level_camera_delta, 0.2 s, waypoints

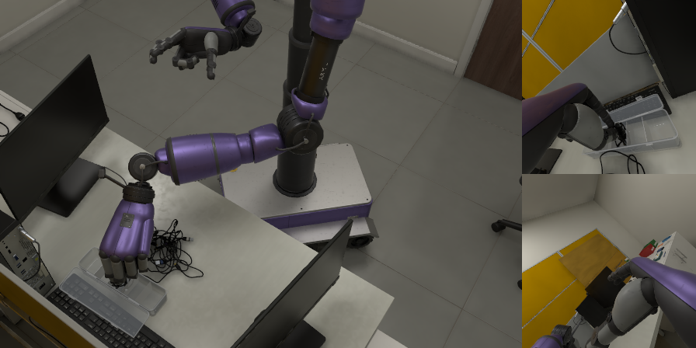R -240 1213 1449, -26 0 -96, -95 -17 26, 168, tips 26 -19 216, 41 182 219, 11 184 219, -17 71 115, -37 68 105. L -385 1461 788, -6 97 -25, 20 26 95, 0, tips 27 -68 216, 29 -97 218, 11 -77 120, -17 -71 107, -37 -70 96. Camera 2286, 1 78 63, 100 -2 0

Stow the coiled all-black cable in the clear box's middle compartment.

R500500500t500500500i500501500m500500500r500499500l500500499 L499491500500500500500t500498500i500500500m500500495r499499495l500499496
